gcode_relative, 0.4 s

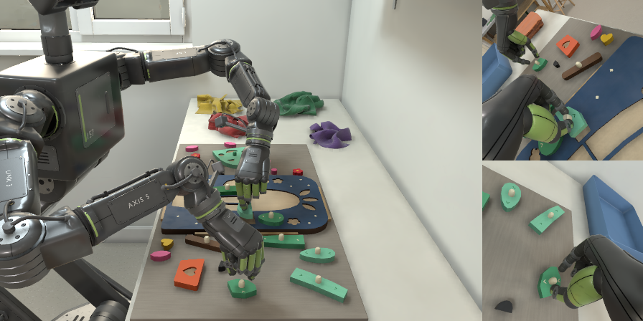R 510 -261 861, 0 0 -100, 99 -16 0, 12, tips 15 28 125, 15 66 125, 6 43 74, -10 40 66, -22 39 59. L 470 -22 872, 0 0 -100, 5 100 0, 0, tips 15 -36 124, 16 -58 126, 7 -45 63, -10 -43 56, -22 -42 51. Base. Camera 646 -957 1433, -18 89 -43, 98 20 1

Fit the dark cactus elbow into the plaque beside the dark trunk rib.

T1 G91 G1 X-1.3 Y-0.1 Z-13.1 A0.0 B0.0 C0.0 S4.9
T1 M100 (thumb) 1.0 6.4 -1.5
T1 M100 (index) 0.7 -3.6 -0.5
T1 M100 (ring) 0.0 0.1 -1.0
T2 G91 G1 X5.2 Y3.2 Z-4.3 A-0.8 B1.4 C2.3 S0.2
